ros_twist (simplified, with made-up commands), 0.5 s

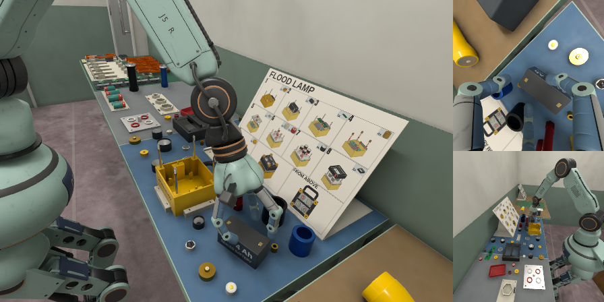R 354 -456 80, 14 -39 -91, -29 86 -42, 66, tips 0 -41 146, 35 21 147, -35 21 147. Base. Camera 123 -700 459, 46 71 -53, 85 -52 5

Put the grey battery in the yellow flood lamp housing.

twist: {linear: {x: -0.002, y: 0.009, z: -0.046}, angular: {x: -0.01, y: 0.01, z: -0.02}}
gripper: {position: 0.067}
thumb: {thumb_x: 0.000, thumb_y: 0.000, thumb_z: 0.000}
index: {index_x: 0.000, index_y: 0.000, index_z: 0.000}
middle: {middle_x: 0.000, middle_y: 0.000, middle_z: 0.000}
cmd_vel: {linear: {x: 0.000, y: 0.000}, angular: {z: 0.000}}
